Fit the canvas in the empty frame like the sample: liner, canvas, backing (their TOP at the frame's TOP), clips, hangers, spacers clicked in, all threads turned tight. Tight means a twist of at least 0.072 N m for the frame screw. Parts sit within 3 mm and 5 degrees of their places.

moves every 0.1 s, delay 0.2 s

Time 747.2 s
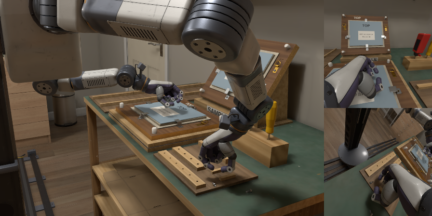C518 R538611454510599490426514565010t518529607i518565608m506544575r490540566l478539559e523511390 L513597560554573458422523442004t517467607i518439608m507457574r490460566l478461559e386576577

R499502501
hold
hold
hold
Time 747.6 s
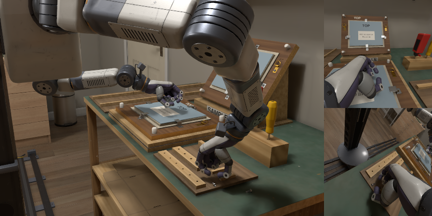C518 R536615455510599490426514565010t518529607i518565608m506544575r490540566l478539559e523512391 L513597560554573458422524442004t517467607i518439608m507457574r490460566l478461559e386576577

R500509501500496500500
R500518502501493500500
R500519502501494500500
R501513501
R500506500
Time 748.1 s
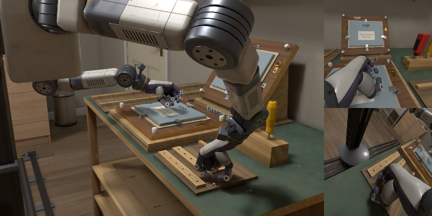C518 R536619455511599491422514562010t518529607i518565608m506544575r490540566l478539559e524515393 L513597560554573458422524442004t517467607i518439608m507457574r490460566l478461559e386576577

Ri499501501
Rt500505500i500496501
hold
hold
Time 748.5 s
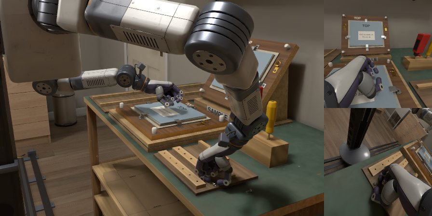C518 R536622456511599492421513560010t518529607i518564607m506544575r490540566l478539559e525516395 L513597560554573458422524442004t517467607i518439608m507457574r490460566l478461559e386576577

R502503498t500503499i500496501
hold
Rt500498500i500497501
Rt500496500i500497501
